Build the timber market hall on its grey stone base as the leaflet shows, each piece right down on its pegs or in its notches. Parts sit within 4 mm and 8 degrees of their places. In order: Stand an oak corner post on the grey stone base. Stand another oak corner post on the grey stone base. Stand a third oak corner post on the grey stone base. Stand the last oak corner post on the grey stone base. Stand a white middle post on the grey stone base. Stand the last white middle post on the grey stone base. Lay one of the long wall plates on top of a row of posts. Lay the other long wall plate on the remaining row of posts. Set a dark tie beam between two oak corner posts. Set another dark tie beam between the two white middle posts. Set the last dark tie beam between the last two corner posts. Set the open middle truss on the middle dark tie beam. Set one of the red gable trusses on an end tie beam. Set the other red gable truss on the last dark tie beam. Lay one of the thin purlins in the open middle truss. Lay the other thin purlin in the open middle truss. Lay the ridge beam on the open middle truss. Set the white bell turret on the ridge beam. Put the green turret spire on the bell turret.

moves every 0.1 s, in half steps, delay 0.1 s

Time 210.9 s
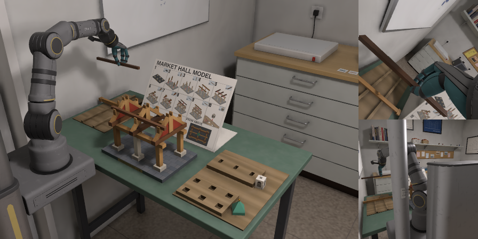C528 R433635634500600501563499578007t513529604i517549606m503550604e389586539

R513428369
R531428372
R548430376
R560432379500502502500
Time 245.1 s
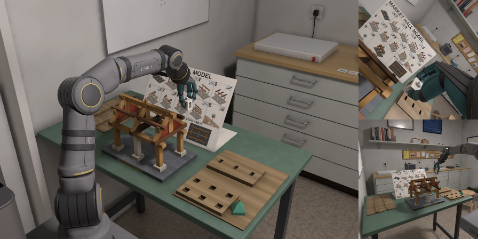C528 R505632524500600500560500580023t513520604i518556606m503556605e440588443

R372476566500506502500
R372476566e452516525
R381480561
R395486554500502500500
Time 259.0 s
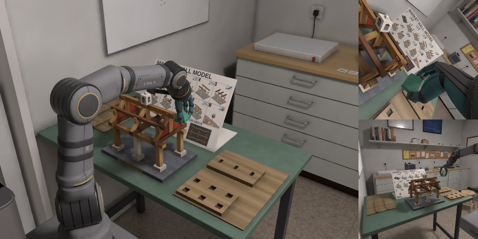C528 R503638507500600500542500591033t513516605i518562606m503562606e443583424

R401450607502526500500
R399450606502524500500
R401452605500524500500
R407458598500520500500
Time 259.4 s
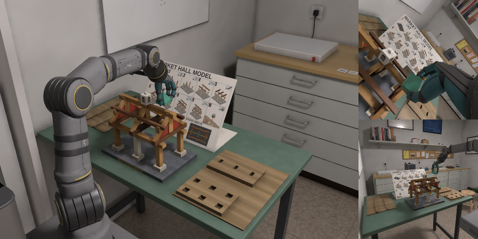C528 R487630524500600501554499584033t513516605i518562606m503562606e436584432

R418468588500514500500
R440484565
R460498543501504502500
R480504524
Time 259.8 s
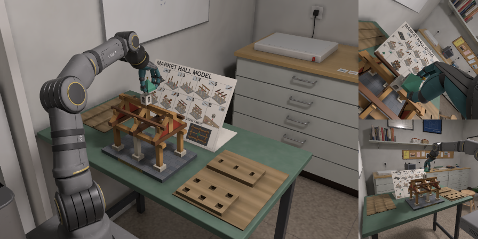C528 R473625539500600500562500579033t513516605i518562606m503562606e430590444

R489506512
R497502505
hold
R502500500
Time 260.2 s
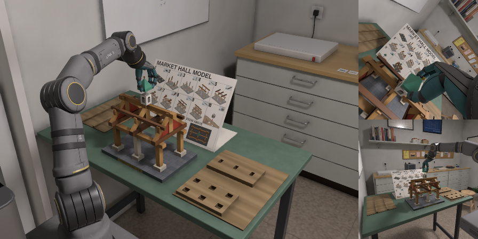C528 R470625542500600501562500578033t513516605i518562606m503562606e429591447

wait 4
R505498497t500511498
hold
hold
hold
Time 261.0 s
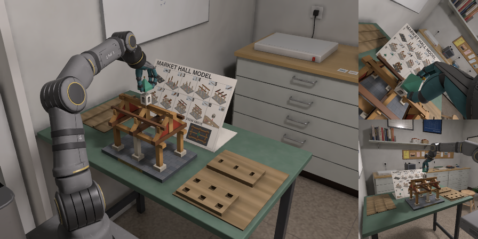C528 R470626541500600501562500578033t513516604i518561606m503562606e429591447

hold
R503504503
R505508503503498503500
R505514505
R504516501
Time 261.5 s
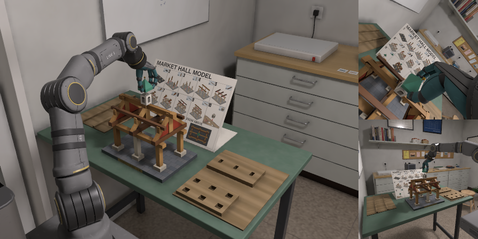C528 R471626542499600501562500578033t512515604i518561606m503562606e429591447

R502516500
R500514500
R502512500
R502510499
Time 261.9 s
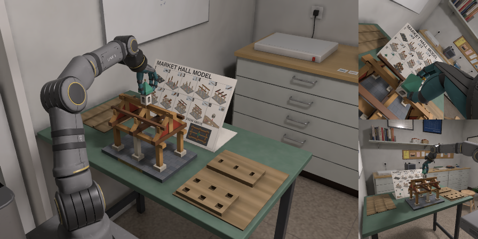C528 R471629542498600502562499579033t512515604i518561606m503562606e429591446

R502510499
R502508499
R502506499
hold
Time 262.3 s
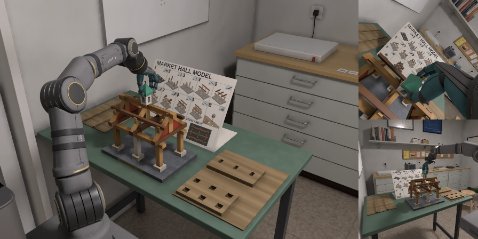C528 R471630542498600502562499579033t512515604i518561606m503562606e429591446

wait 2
Rt500506499i500496499m500498499
Rt500499500i500499500m500499500
Ri500501500m500501500
Rt500499500i500502500m500502500
Rt500499500i500503500m500503500
Rt500498500i500503500m500503500
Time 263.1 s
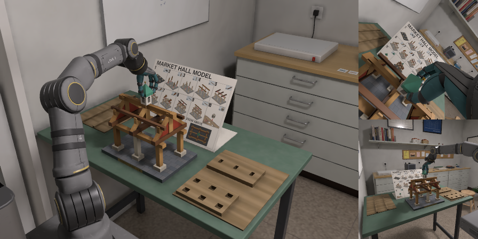C528 R471631542498600502562499579037t512513605i518563606m503563606e429591446

Rt500492500i500509500m500508500
Rt500492500i500509500m500509500
Rt500494500
hold
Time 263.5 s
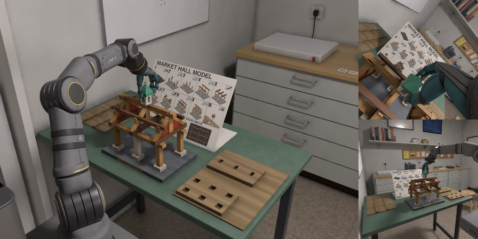C528 R471631542498600502562499579050t512508605i518571606m503570606e429591446

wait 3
R502498500
R502492500
R502482499
R502464499
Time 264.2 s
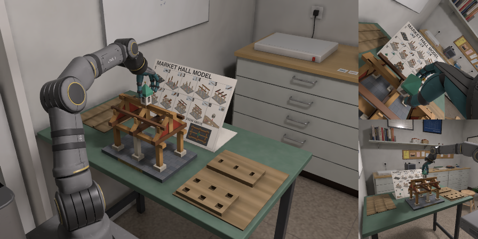C528 R471631542498600502562499579056t512505605i518573606m503573606e429591446

R502440499
R500422494
R496412483
R491416456e501486471
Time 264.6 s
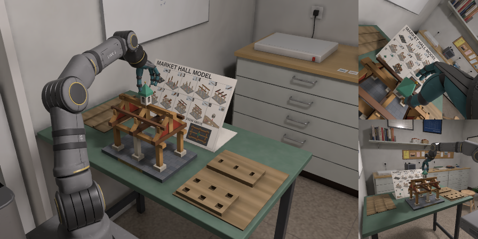C528 R471623542498600502562499579056t512505605i518573606m503574606e430591447

R482430423
R476450399
R475470388
R480488400
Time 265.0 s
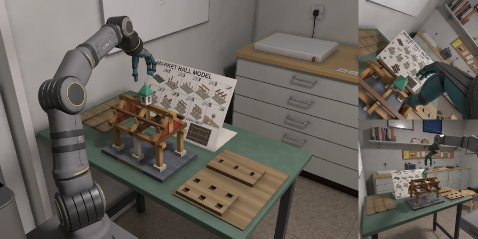C528 R469612535499600502562499579056t512505605i518573606m503574606e430587438

R484500424
R492504450
R494502474
hold
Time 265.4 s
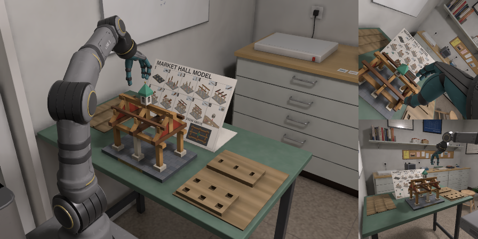C528 R465610519498600503562499579056t512505605i518573606m503574606e443583420

hold
hold
hold
hold
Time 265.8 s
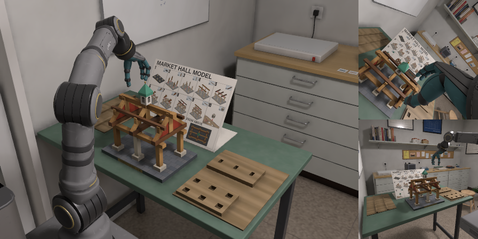C528 R465610518498600502562499579056t512505605i518573606m503574606e445583419

hold
hold
hold
hold
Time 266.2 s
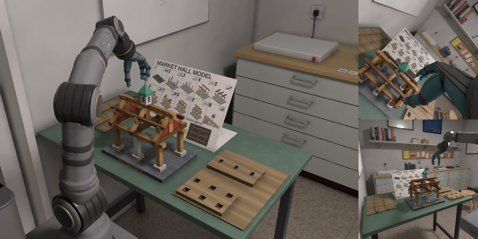C528 R465610518498600502562499579056t512505605i518573606m503574606e445583419

hold
hold
hold
hold
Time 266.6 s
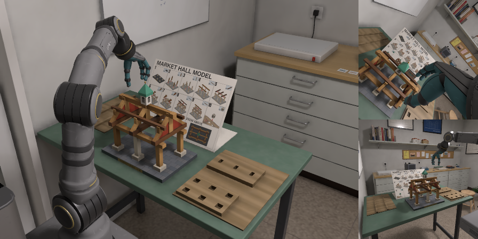C528 R465610518498600502562499579056t512505605i518573606m503574606e445583419

done
